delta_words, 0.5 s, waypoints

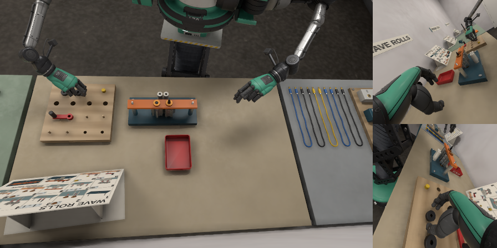R -407 866 523, 1 100 1, 94 -1 -35, 44, tips 15 17 124, 23 76 125, 6 76 125, -10 40 66, -21 39 60. L 299 749 454, -42 87 -27, 74 50 46, 50, tips 15 -14 124, 24 -79 126, 6 -79 126, -10 -41 66, -22 -39 59. Base. Camera 924, 9 91 40, 100 -9 0

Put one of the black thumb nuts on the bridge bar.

R down 10 near 1 tipaway 0 open 1t500501500i500499500m500500499r500500500l500500499 L right 0 tipaway 0 open 1t499501500i500499500r500500500l500500500 B500500500
